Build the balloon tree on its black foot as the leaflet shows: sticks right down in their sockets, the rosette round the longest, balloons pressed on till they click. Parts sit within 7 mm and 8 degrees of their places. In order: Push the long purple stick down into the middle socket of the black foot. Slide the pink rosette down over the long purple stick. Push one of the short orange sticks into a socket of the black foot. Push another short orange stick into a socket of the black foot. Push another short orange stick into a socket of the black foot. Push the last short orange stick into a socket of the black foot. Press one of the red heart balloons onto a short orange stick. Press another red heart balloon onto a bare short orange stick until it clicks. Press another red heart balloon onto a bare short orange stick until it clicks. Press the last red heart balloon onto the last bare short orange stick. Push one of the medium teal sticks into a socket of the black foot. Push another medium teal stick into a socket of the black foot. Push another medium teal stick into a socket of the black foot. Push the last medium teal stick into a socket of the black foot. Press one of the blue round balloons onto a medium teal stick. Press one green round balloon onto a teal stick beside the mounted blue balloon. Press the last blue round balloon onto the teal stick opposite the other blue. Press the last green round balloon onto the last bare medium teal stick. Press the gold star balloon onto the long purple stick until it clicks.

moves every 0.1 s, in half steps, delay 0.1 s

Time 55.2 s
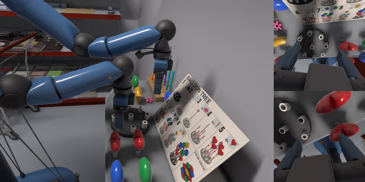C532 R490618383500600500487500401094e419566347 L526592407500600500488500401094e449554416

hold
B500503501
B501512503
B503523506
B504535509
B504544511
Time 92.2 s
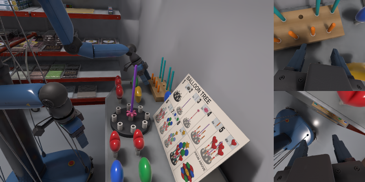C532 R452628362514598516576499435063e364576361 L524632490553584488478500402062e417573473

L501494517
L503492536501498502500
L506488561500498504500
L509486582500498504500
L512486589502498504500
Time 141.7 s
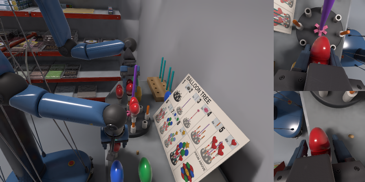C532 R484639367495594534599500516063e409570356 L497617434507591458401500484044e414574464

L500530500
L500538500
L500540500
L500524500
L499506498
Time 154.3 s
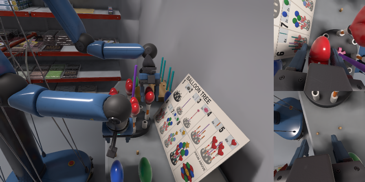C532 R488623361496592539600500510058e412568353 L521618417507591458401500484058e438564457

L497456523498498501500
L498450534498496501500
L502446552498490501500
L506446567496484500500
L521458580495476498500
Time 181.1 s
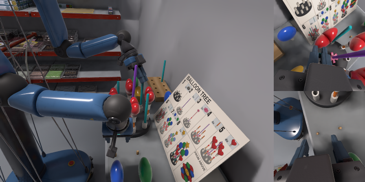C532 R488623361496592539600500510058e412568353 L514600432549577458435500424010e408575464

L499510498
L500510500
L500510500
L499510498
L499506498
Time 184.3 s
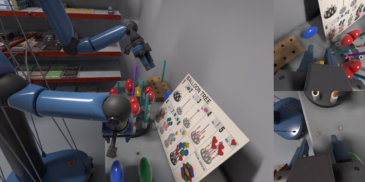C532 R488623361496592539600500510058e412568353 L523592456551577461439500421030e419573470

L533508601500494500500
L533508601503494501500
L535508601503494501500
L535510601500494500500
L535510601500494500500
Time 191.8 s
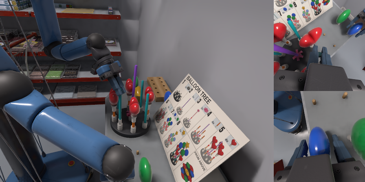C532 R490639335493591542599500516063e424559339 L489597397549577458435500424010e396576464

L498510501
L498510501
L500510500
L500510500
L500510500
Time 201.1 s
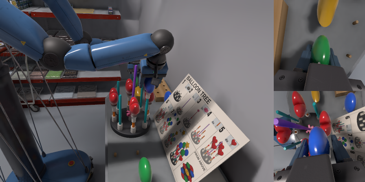C532 R516590406493591541599501516058e442546370 L503638490506591458401499484039e429568482

R506460469503502501500 L492442488500500500506
R509464456507508501500 L483434473
R508482441514514502500 L469432451497498499500
R504506432519518502500 L458434431495496498500
R499530430525522502500 L453438420493498499500
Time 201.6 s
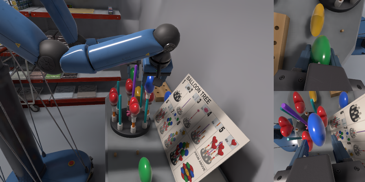C532 R518582395496587549600500509058e443546364 L498621482508590458402500482042e421571478

R493548435527524501500 L451440417494498501500
R486556445529524500500 L453444416494498501500
R482554451528524498500 L453446416493498499500
R483552453528524498500 L455448415493496499500
R485546452527524497500 L458448412493496499500
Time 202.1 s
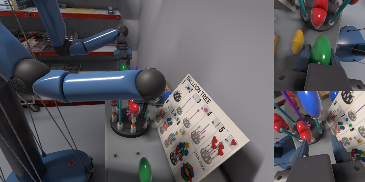C532 R515595378510571569599500486058e431556351 L485605460510588454402500479042e406575469

R487542453526522495500 L463448409493498499500
R490536458522518495500 L467448407494498501500
R493526470515514495500 L469448408494498501500
R496516482510508498500 L478448409
R499506494504504498500 L493448407
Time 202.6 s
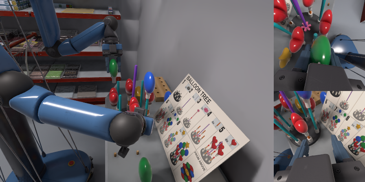C532 R511605368525555579595500469058e421563345 L475591436512586450403500476043e396576466

L510454405
L529464403500502500500
L542474404503504501500
L551478404505506502500
L549482414507506501500
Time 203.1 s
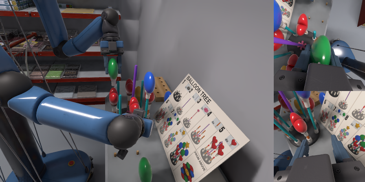C532 R511605368526555579595500469058e420563345 L480581410510587452402500479043e408575461

L542486433510506502500
L528498456510506502500
L515520480507504501500
L504528494504502500500
L500516500
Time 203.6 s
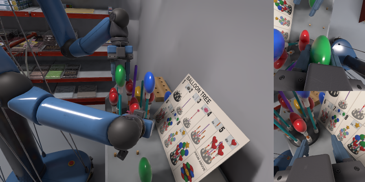C532 R512605367526555579595500469058e420563345 L488582397506591458401499483043e423570451

hold
hold
hold
L498502501
L496506502
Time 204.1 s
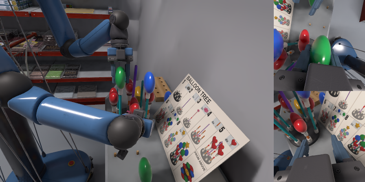C532 R511605368526555579595500469058e420563345 L488583397507591459401500483043e422570452

L498512501
L498516501
L500516500
L500516500
L500516500
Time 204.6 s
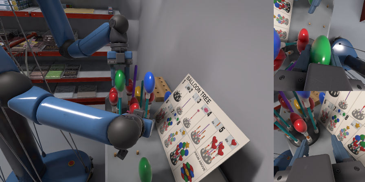C532 R511605368526555579595500469058e420563345 L487587397507591459401500483043e420571452

L500516500
L501516502
L499516503
L499522503
L500528500
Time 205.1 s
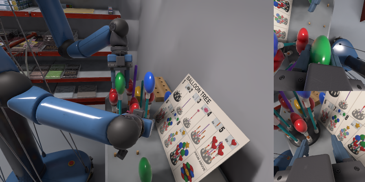C532 R511605368526555579595500469058e420563345 L487590397507591458401499484043e419572453

L500536500
L503538501
L503522501
R506504499 L503506501
L503502501
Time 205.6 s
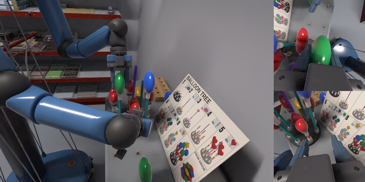C532 R511605368527555579595500469058e420563345 L487590397507590457401500483043e419572453

hold
L498502501
hold
L498502501501500497520
hold
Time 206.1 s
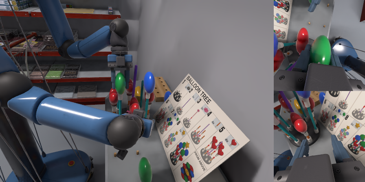C532 R511605368526555579595500469058e420563345 L487590397507591458401500484043e419572453

hold
hold
hold
hold
L498496501
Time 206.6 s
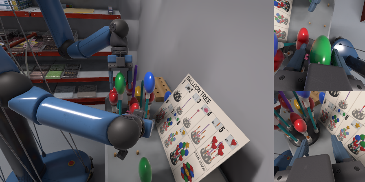C532 R511605368526555579595500469058e420563345 L488590397507591458401500484063e419572453

L497482508
L497468517
L494466531498500501500
L492474545496498500500
L489494567493498499500
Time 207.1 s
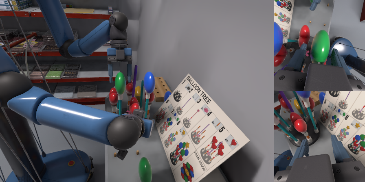C532 R511605367526555579595500469058e420563345 L487585401507590458401500483063e419572454

L488512585490498498500
L499522590488498499500
L519526586490500498500
L547530575492500497500
L570532567492500497500
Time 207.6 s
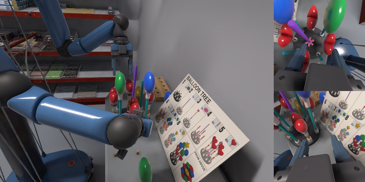C532 R511605368526555579595500469058e420563345 L487587423509586450402500482063e413574463

L581532562491502500500
L581534558491502500500
L580540556492500497500
L576548551491500495500
L575558539489500496500
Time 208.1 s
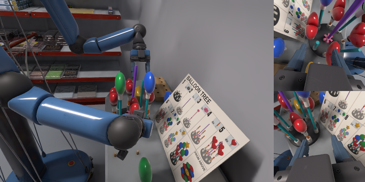C532 R512605367526555579595500469058e420563345 L509597439509581442401499483063e426570468

L573564521490500498500
L573566496490500498500
L567562474492500497500
L551550468494498496500
L534532469495498498500
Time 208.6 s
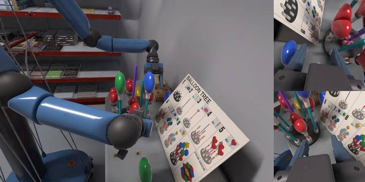C532 R511605368526555579595500469058e420563345 L530616441510574433401499484063e444561471

L515514480
hold
hold
hold
hold
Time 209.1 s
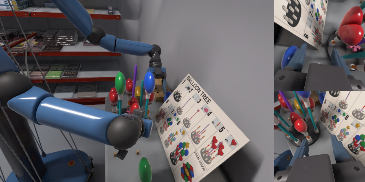C532 R511605368526555579595500469058e420563345 L533618437511573432401499483063e449557471

L502500499
Re500506500 Le498508501
R500498500
Re500516500 Le496520500
Re500520500 Le493526499
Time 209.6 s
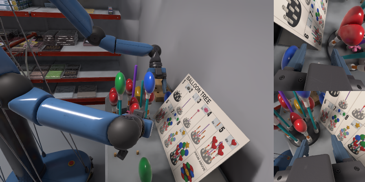C532 R511605368526555579595500469058e420564345 L533619437511573432401499483063e449558470

Re498524501 Le493530499
Re500524500 L500496500e496528500
Re500528500 Le496532500
Re500532500 Le496534500
Re502534499 Le497538499
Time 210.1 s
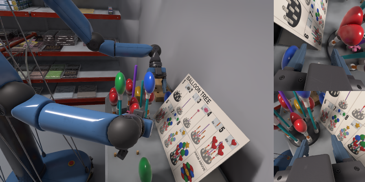C532 R511605368526555579595500469058e420571345 L533618437511573432401499483063e448565470

Re502536499 Le497540499
R500496500e504538498 Le498540501
Re504538498 Le500540500
Re505538498 Le500540500
Re505536498 Le503540501
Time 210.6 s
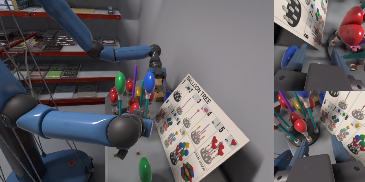C532 R511605367526555579595500468058e420581345 L533619437511573432401500483063e447576470

Re508536499 Le503538501
Re508536499 Le504538500
Re508536499 Le504538500
Re510534498 Le507536501
Re510534498 Le507534501
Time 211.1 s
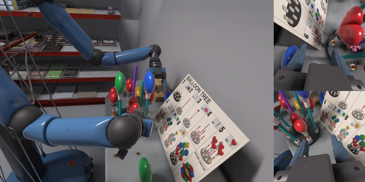C532 R511605368526555579595500468058e422591345 L533618437511573432401500483063e448587470

Re510534498 Le507534501
R498500501e512532497 Le509534500
Re512532497 Le509534500
R500500500e514532496 Le509534500
Re514532496 Le510534502
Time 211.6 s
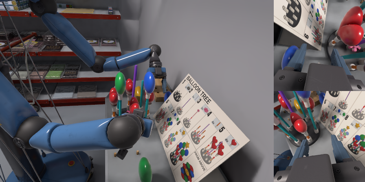C532 R511605368526555579595500468058e424600344 L533618437511573432401500483063e450597471

Re514532496 Le512532501
Re514528496 Le512530501
Re512522497 L500500500e509524500
Re510516498 Le507518501
R498500501e508514499 Le504514500
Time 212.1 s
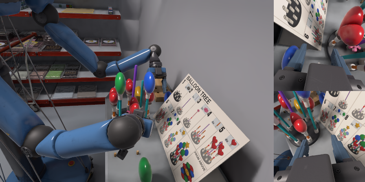C532 R511605367526555579595500468058e428609343 L533619437511573432401499483063e453605471

Re505512498
hold
Re504506498 L499502498e500506500
hold
hold
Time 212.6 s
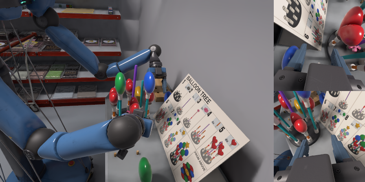C532 R511605368526555579595500469058e429611342 L533618437511573432401500483063e454608471

hold
hold
L511492515497500499500
L526486532495500498500
L543486551495500498500
L554492561493500499500
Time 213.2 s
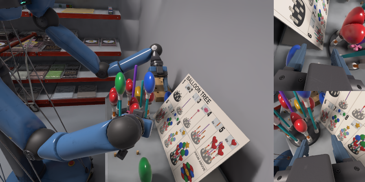C532 R511605367526555579595500469058e429611342 L536617440511571431401500483063e456606473

L554512557490500498500
L546536543492498497500
L531560521495498498500
L520572500495500498500
L513568481
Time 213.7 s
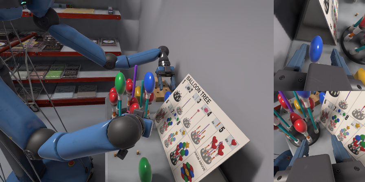C532 R511605368526555579595500469058e429611342 L549623452512566426401499483063e464595480

L509552467499500498500
L507538462
L505530467
L502516481
hold
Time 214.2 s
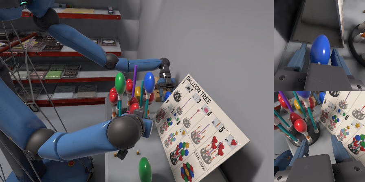C532 R511605368526555579595500469058e429611342 L552637445512564424401500484063e465594477

hold
hold
L500500500500500500474
hold
hold
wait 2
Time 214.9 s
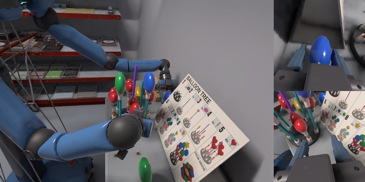C532 R511605368526555579595500469058e429611342 L552638444512564425401500484060e465594476

hold
hold
hold
L500490500
L500474500
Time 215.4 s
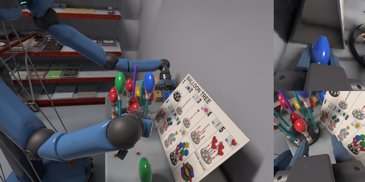C532 R511605368526555579595500469058e429611342 L552638444512564425401500484038e465594476

L496462502
L492454501
L478450501
L455448498
L438454489
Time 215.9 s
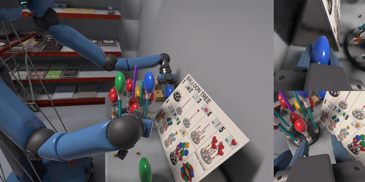C532 R511605368526555579595500469058e429611342 L550628444513565425401500484038e463597476

L430462472
L438472465498500501500
L453480469
L471488480
hold
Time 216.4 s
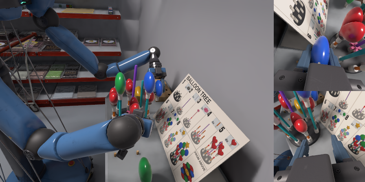C532 R511605368526555579595500469058e429611342 L534618439513565425402500483038e452609473

hold
R500500500 L500500500
hold
L499500498
hold
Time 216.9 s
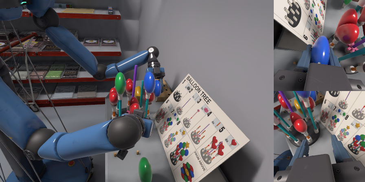C532 R511605368526555579595500469058e429611342 L532618438513564424401500483038e451610473

R500500500e498494501 Le497494499
Re495490502 Le496488500
Re493486503 Le495486498
R498502501e493486503 L498502501e493484499
Re492482501 Le493482499
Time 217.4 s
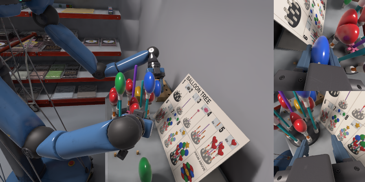C532 R511605368526555579595500469058e428610342 L532618437513564424401500483038e450608473

Re490480502 Le493478499
Re490476502 Le493474499
Re488474503 Le492472497
Re488472503 Le490470498
Re488468503 Le492468497
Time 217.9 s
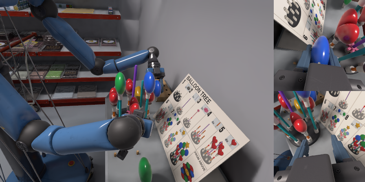C532 R511605368526555579595500469058e426604343 L532618437513564424401500483038e448602473

Re488466503 L500500500e493464499
Re488466503 Le493464499
Re490466502 Le493464499
Re492466501 Le495464498
Re492466501 Le496464500
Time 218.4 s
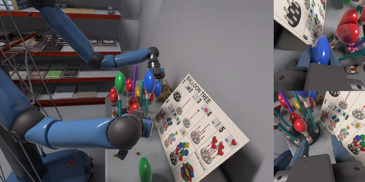C532 R511605368526555580595500469058e423595344 L532618437513564424401500483038e446592472

Re492466501 Le497464499
Re495464502 Le497462499
Re495462502 Le497460499
Re496462502 Le500458500
Re496462502 Le500458500
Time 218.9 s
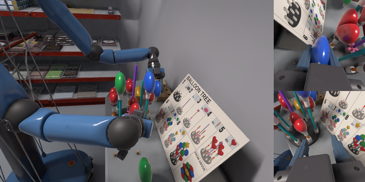C532 R511605368526555580595500469058e421585345 L532618437513564424401500483038e445581472

Re496460502 L500498500e502458499
Re498460501 Le503456501
Re498464501 Le504460500
Re500470500 Le504468500
R500498500e500476500 Le503474501
